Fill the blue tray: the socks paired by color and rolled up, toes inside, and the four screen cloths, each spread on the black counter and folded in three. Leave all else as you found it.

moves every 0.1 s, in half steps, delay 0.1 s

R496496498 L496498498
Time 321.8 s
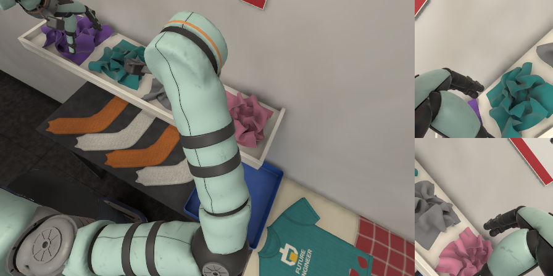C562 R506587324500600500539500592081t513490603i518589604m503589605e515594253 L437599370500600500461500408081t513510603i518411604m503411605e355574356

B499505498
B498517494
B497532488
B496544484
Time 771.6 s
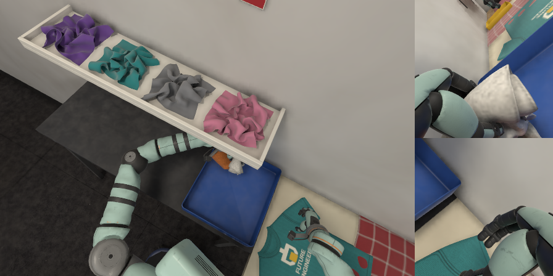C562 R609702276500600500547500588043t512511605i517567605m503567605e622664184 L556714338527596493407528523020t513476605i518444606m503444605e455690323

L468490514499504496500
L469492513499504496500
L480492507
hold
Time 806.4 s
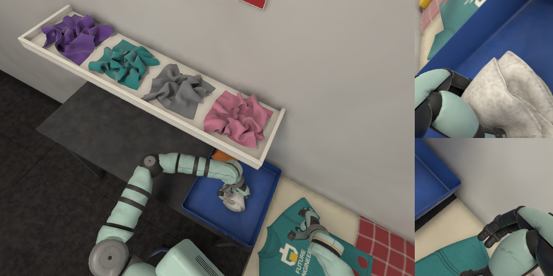C562 R609702276500600500547500588043t512511605i517567605m503567605e622665184 L561736307489599504407488534032t512483605i517438606m504439606e471690320

L497496500501500502500t501489497i500508498m500507498
L496496498501500502500t501490498
Lt500493499i500505499m500504499
Lt500495499i500504500m500504500
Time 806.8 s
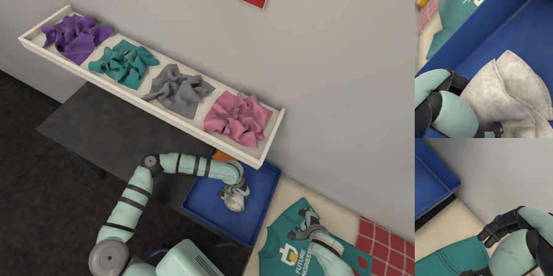C562 R609702276500600500547500588043t512511605i517567605m503567605e622665184 L560736307488599505407487534019t513476603i517444604m504445604e472690320

Lt500495499
Lt500494499i500504500m500504500
L497490500499500496500t500493499i500505499m500504499
L499476498495500488500m500504499
L499466498493500482500t500492498i500505499m500504499
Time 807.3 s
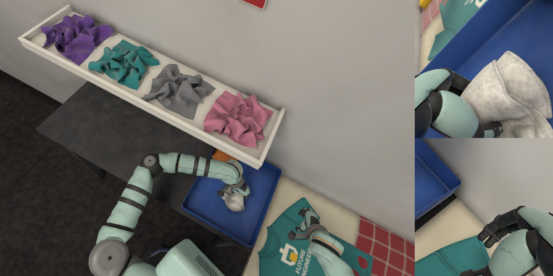C562 R609702276500600500547500588043t512511605i517567605m503567605e622665184 L561735307490599504407489534015t513475604i518446604m503448605e471690320

L499464498492500478500m500505499
L503464503492500478500i500505499
L510468512493500480500
L517474520493500480500t500494499i500504499
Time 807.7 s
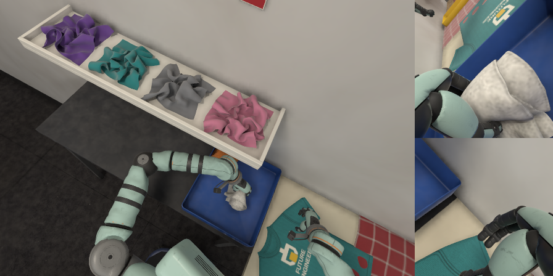C562 R609702276500600500547500588043t512511605i517567605m503567605e622665184 L563727308507600498406508534014t513474604i518447605m503449605e466692321

L518476521492500481500
L517476520492500481500t500495499i500503499m500503499
L515476521493500480500t500496499
L513480518495498481500t500497499i500502500
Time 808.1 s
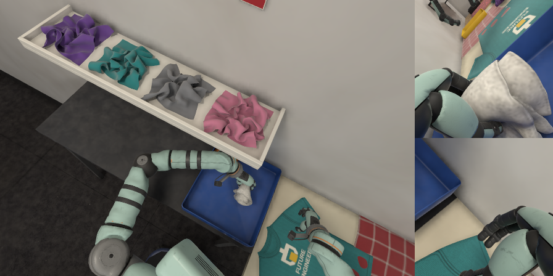C562 R609702276500600500547500588043t512511605i517567605m503567605e622665184 L567722313522597492409523533014t513475604i518447605m503449605e465696321

L506488508t500498499i500501500
Lt500498500
Lm500502500
hold
Li500501500
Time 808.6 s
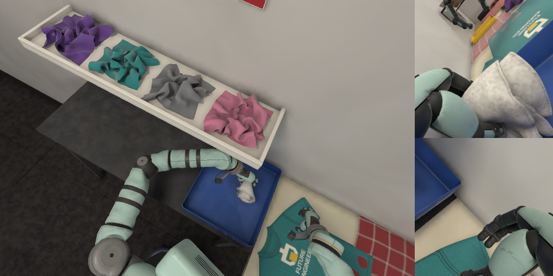C562 R609702276500600500547500588043t512511605i517567605m503567605e622665184 L569721314526596491409527532016t513477605i518447605m503449606e465697321

hold
Lt500498499
hold
Lt500498500i500501500
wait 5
L504496517499502498500
L514496538
L516498547499500496500
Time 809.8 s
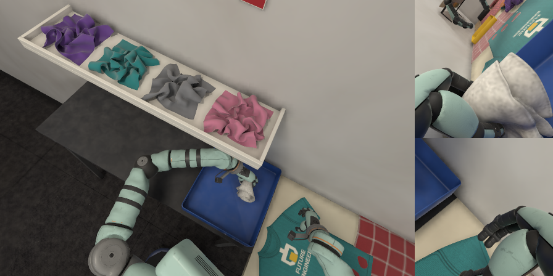C562 R609702275500600500547500588043t512511605i517567605m503567605e622665184 L569721316526596490410528533017t513478605i518446606m503450606e466698321

L515496545
L516496544500498497500
L512496542500498497500
L494498531499500496500
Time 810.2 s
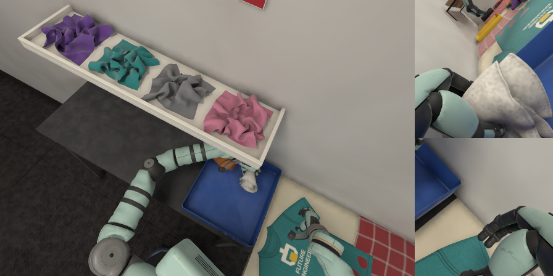C562 R609702276500600500547500588043t512511605i517567605m503567605e622665184 L574721326528595489410530532017t513478605i518446606m503450606e473699319

L478498521
L469498516502498496500
L468498514502498496500
L469498516499500496500
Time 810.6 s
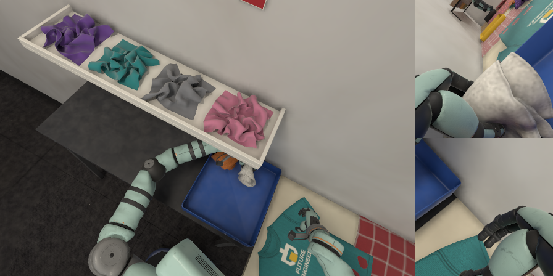C562 R609702276500600500547500588043t512511605i517567605m503567605e622665184 L571721332530595489411532532017t513478605i518446606m503450606e471700319

L469498516
L470498514e481498505
L469496513
L469494513
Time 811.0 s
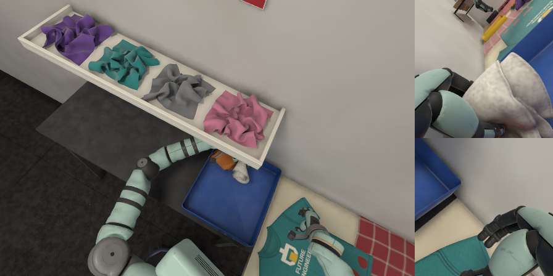C562 R609702276500600500547500588043t512511605i517567605m503567605e622665184 L565721336532594489412534532017t513478605i518446606m503450606e465701321

L472494510
L484496506
hold
L497496500
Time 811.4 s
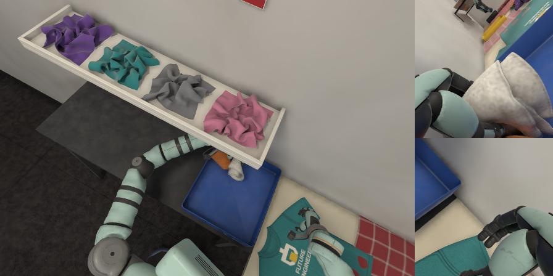C562 R609702276500600500547500588043t512511605i517567605m503567605e622665184 L560721338532594489412534532017t513478605i518446606m503450606e461701322

hold
hold
L497496497
L500502497500500503500
L506510495503500510500
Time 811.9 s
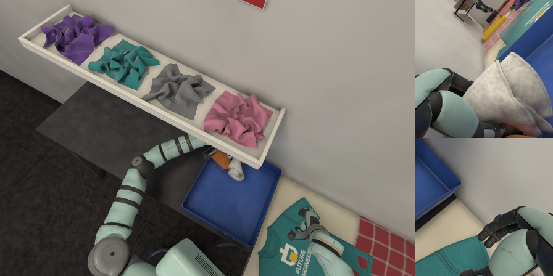C562 R609702276500600500547500588043t512511605i517567605m503567605e622665184 L560721338531594489411533532017t513478605i518446606m503450606e462701322

L510516494506500516500
L509518495507500518500
L509516495507500518500
L507514496507500518500
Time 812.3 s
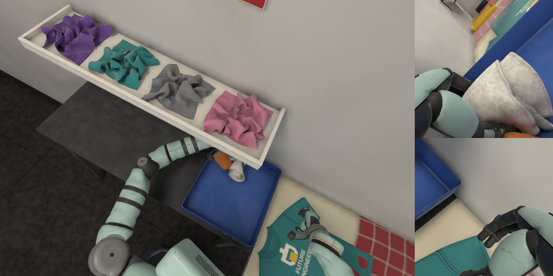C562 R609702276500600500547500588043t512511605i517567605m503567605e622665184 L562726338519598493408520533017t513478605i518446606m503450606e468698321

L508510494508500519500
L508510494508500519500
L506510495508500519500
L506510495508500519500
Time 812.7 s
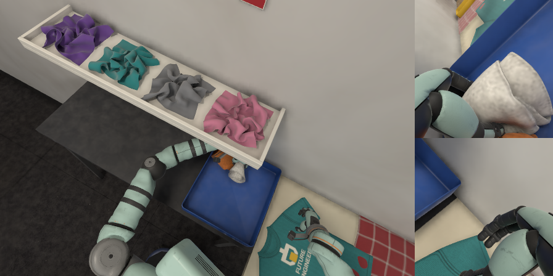C562 R609702276500600500547500588043t512511605i517567605m503567605e622665184 L564729337504600498406504534017t513478605i518446606m503450606e475694319

L506510495508500519500
L505508496507500518500
L502504496507500518500
L502504496507500518500
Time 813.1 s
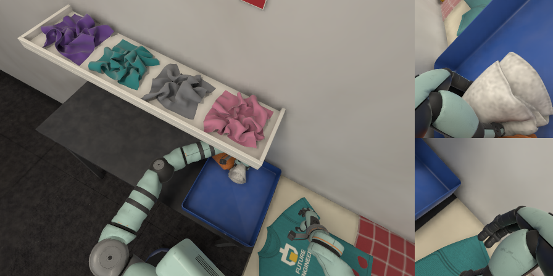C562 R609702276500600500547500588043t512511605i517567605m503567605e622665184 L565732337490599504407489534017t513478605i518446606m503450606e482691316

L503504495507500518500
L500506494507500518500
L499502496506500513500
hold
